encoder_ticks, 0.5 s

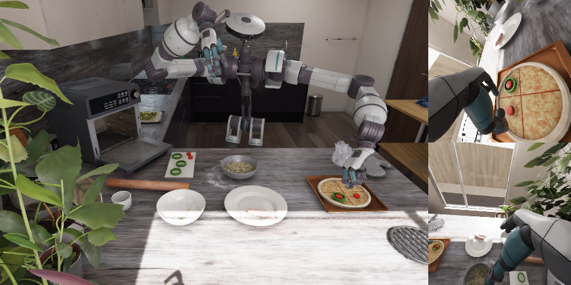R joints 110 29 -53 100 74 -96 73, 696 19 532, -6 39 -92, 100 1 -6, 119, tips 21 -14 152, 30 130 154, 6 130 155. L joints 78 79 -72 86 95 -38 -46, 714 634 66, 23 27 -94, -76 65 0, 22, tips 24 -28 134, 25 -86 135, 9 -54 87. Torso joints 519. Base. Camera 1805 331 737, -86 -27 -43, -30 96 0
3304,2379,1440,3187,2887,958,2879,119,21,-14,152,30,130,154,6,130,155,2934,2950,1230,3025,3131,1615,1519,22,24,-28,134,25,-86,135,9,-54,87,519,0,0,2048

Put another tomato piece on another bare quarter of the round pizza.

3304,2380,1440,3188,2886,958,2880,119,21,-14,152,30,130,154,6,130,155,2952,2949,1248,3176,3068,1565,1588,21,24,-29,133,25,-87,135,9,-54,92,519,0,0,2048
